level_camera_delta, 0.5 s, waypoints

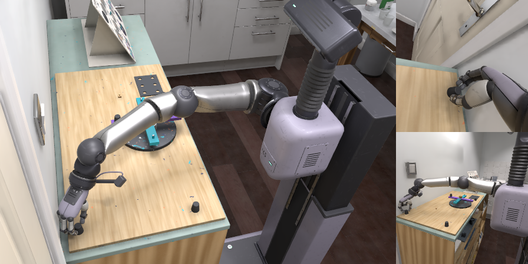R -229 860 559, 0 100 0, -46 0 -89, 21, tips 12 23 104, 20 57 105, 5 56 105, -8 34 56. Base. Camera 898, 6 67 74, 100 -9 0

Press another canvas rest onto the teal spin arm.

R500503499500500500493t500501500i500491500m500496499r500500500 B500500500
